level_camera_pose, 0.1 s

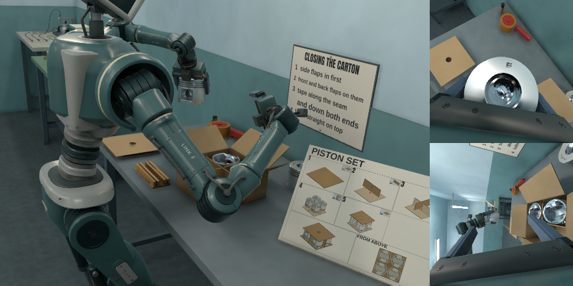R 156 386 1275, -20 20 96, 39 92 -11, 110. L -62 410 1621, 15 87 47, 95 0 -31, 105. Base. Camera 733, 2 36 93, 100 -5 0
R539596569480520596539592489110 L484602655515587547595500469105 B500500500

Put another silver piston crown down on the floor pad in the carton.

R539596568480520596539592489110 L484602655515587547595500469094 B502498512
